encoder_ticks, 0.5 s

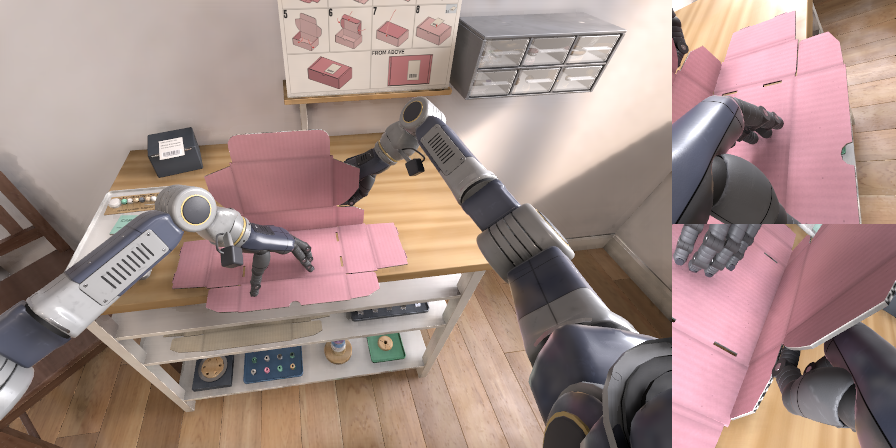R joints 25 72 -51 34 88 -85 -78, 638 -191 826, 1 6 -100, 19 98 6, 0, tips 32 78 95, 31 109 122, 5 40 64, -10 38 58, -22 37 54. L joints 25 65 -77 77 85 -67 -24, 493 -6 801, -16 -2 -99, -31 95 3, 96, tips 15 12 123, 21 -106 124, 4 -106 125, -13 -107 122, -28 -104 102. Torso joints 473. Base. Head -14 46. Camera 110 -18 1336, 67 -17 -72, -24 -97 0
2327,2868,1464,2433,3049,1076,1165,0,32,78,95,31,109,122,5,40,64,-10,38,58,-22,37,54,2334,2793,1172,2929,3019,1284,1772,96,15,12,123,21,-106,124,4,-106,125,-13,-107,122,-28,-104,102,473,0,0,2048,1889,2571

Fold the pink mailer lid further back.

2421,2780,1522,2470,3054,1168,1178,0,33,78,94,29,109,122,5,40,63,-10,38,58,-22,37,54,2318,2797,1162,2908,3015,1271,1779,96,16,12,124,21,-106,124,2,-108,126,-13,-107,122,-28,-104,102,473,0,0,2048,1889,2571
